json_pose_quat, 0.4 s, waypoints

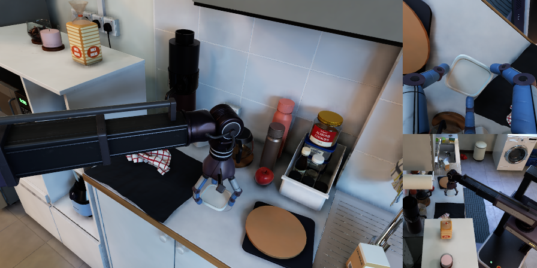R 113 -732 65, 0 0 -100, 71 70 0, 87, tips 0 -51 147, 44 25 146, -45 26 147. Camera -395 -513 657, 78 -25 -57, -25 -96 7
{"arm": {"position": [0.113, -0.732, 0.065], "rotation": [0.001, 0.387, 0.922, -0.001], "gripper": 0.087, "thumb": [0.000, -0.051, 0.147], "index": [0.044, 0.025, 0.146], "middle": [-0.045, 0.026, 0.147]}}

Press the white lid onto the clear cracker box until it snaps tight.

{"arm": {"position": [0.112, -0.732, 0.173], "gripper": 0.072, "thumb": [0.000, -0.049, 0.147], "index": [0.039, 0.023, 0.146], "middle": [-0.041, 0.023, 0.147]}}
